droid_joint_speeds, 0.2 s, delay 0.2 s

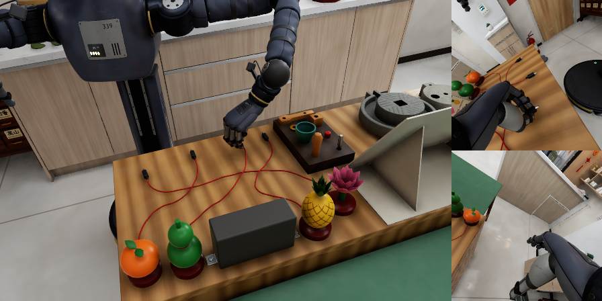R joints 98 30 -70 102 -114 99 -115, 558 -88 298, 0 0 -100, 100 0 0, 96, tips 15 -12 123, 21 106 124, 4 106 125, -13 107 122, -28 104 102. L joints 59 99 -80 114 125 -54 -68, 340 387 43, -8 -3 -100, -41 91 0, 8, tips 16 -35 124, 22 -58 125, 3 -57 125, -12 -52 122, -27 -54 110. Torso joints 677. Base. Camera 1112 387 629, -78 -4 -63, 1 100 -7

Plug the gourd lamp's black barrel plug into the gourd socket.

[0.00, 0.00, 0.00, 0.00, 0.00, 0.00, 0.00, 0.00, 0.000, 0.000, 0.000, 0.000, 0.000, 0.000, 0.000, 0.000, 0.000, 0.000, 0.000, 0.000, 0.000, 0.000, 0.000, -0.22, -0.05, 0.30, 0.12, -1.17, 0.60, 2.25, 1.00, 0.000, 0.000, 0.000, 0.000, 0.000, 0.000, 0.000, 0.000, 0.000, 0.000, 0.000, 0.000, 0.000, 0.000, 0.000, 0.000, 0.000, 0.000, 0.00]
